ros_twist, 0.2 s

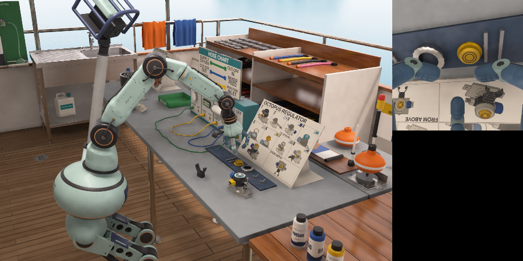R 559 -62 89, 25 -4 -97, 38 92 6, 44, tips 0 -31 133, 26 15 133, -26 15 133. Base. Camera 50 -1683 883, 17 91 -38, 98 -19 0

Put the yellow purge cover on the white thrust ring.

twist: {linear: {x: 0.015, y: 0.073, z: -0.056}, angular: {x: 0.11, y: 0.22, z: -0.05}}
gripper: {position: 0.044}
thumb: {thumb_x: 0.000, thumb_y: 0.000, thumb_z: 0.000}
index: {index_x: 0.000, index_y: 0.000, index_z: 0.000}
middle: {middle_x: 0.000, middle_y: 0.000, middle_z: 0.000}
cmd_vel: {linear: {x: 0.000, y: 0.000}, angular: {z: 0.00}}
